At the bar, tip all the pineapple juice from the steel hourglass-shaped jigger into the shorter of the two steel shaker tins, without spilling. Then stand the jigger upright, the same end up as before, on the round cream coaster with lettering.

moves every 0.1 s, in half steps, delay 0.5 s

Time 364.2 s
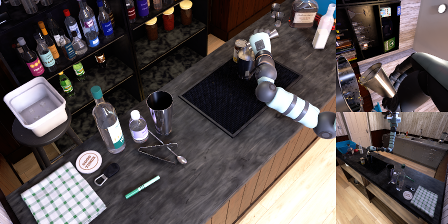C550 R578720522540548578459433562022t514526624i522563626m505562625r488556621l470557609e622738422

R516514503492502535500
R514514502492500535500
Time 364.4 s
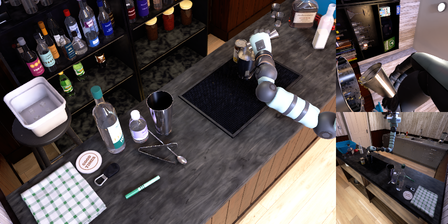C550 R578721522538550578462432563022t514526624i522563626m505562625r488556621l470557609e623739422

R512510502494500535500
R512510500492500533500
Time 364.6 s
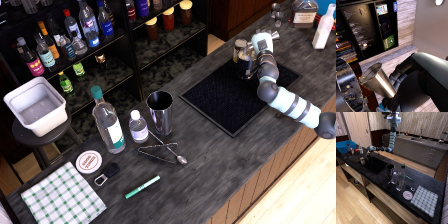C550 R579722522534554577467430564022t514526624i522563626m505562625r488556621l470557609e623739422

R511508498492500533500
R511504498492500535500
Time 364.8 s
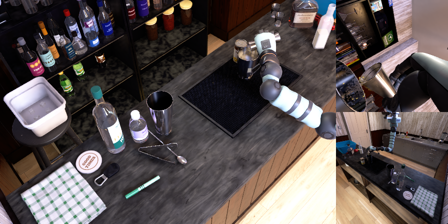C550 R581724522525562574479429567022t514526624i522563626m505562625r488556621l470557609e625740422

R511502498492498535500
R511500496492498535500
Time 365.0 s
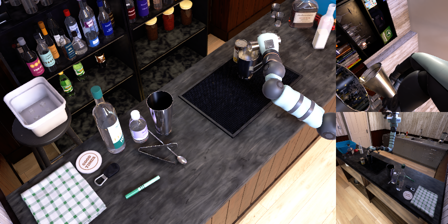C550 R582725523518566573486428568022t514526624i522563626m505562625r488556621l470557609e626740422

R512500492492500535500
R510496490492500535500
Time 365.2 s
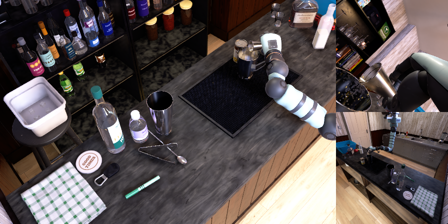C550 R583726523509570571495429570022t514526624i522563626m505562625r488556621l470557609e628741422

R511496486492498533500
R510496479492498533500
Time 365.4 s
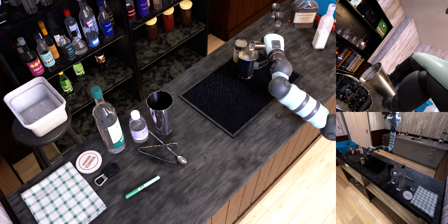C550 R584727522496573568507432573022t514526624i522563626m505562625r488556621l470557609e630742422

R506496475492500535500
R499498471492500535500
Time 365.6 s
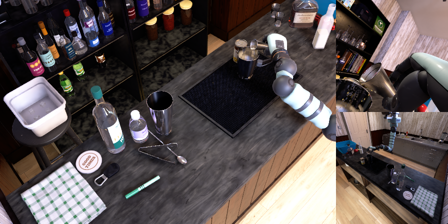C550 R584727521489574567514435575022t514526624i522563626m505562625r488556621l470557609e631743422

R495502469492500533500
R490504466492500535500
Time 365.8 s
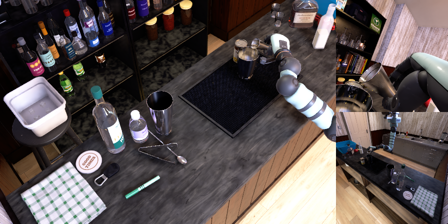C550 R585727520478573564522440577022t514526624i522563626m505562625r488556621l470557609e633744421

R482508464492500535500
R476510463492500533500
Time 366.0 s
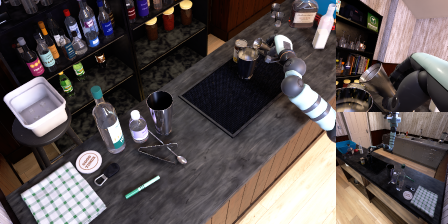C550 R586726517466571561531447579022t514526624i522563626m505562625r488556621l470557609e637745419

R470512460490498533500
R465514457490498535500
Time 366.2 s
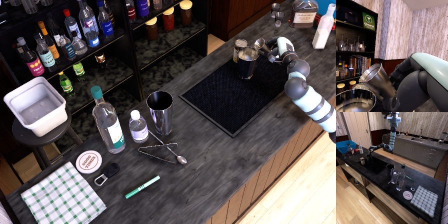C550 R585726513457568559538454580022t514526624i522563626m505562625r488556621l470557609e638746418

R461516459492500535500
R455518457492500535500
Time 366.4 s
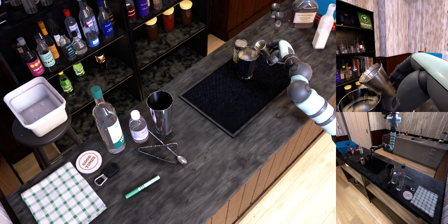C550 R583726510450564558542460581022t514526624i522563626m505562625r488556621l470557609e640747416

R449520454492500533500
R450518459493500529500
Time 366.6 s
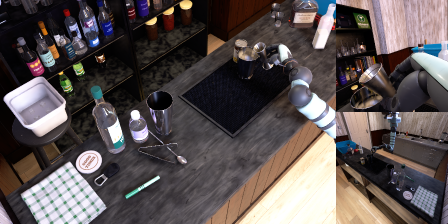C550 R579728504439558555547471583022t514526624i522563626m505562625r488556621l470557609e642748413

R455514466494500523500
R470512474495502515500
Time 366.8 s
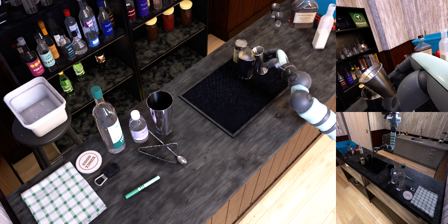C550 R575729501434553553550478584022t514526624i522563626m505562625r488556621l470557609e643748412

R484508485499502508500
R493504493499500504500
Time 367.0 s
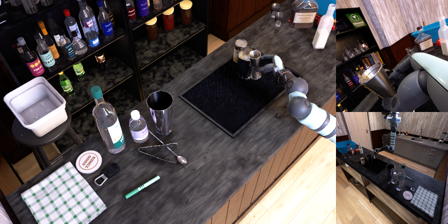C550 R570731496427545552552488584022t514526624i522563626m505562625r488556621l470557609e644749410

hold
hold
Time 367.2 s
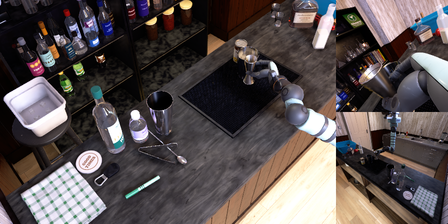C550 R564733491423538551554495584022t514526624i522563626m505562625r488556621l470557609e645749408

hold
hold
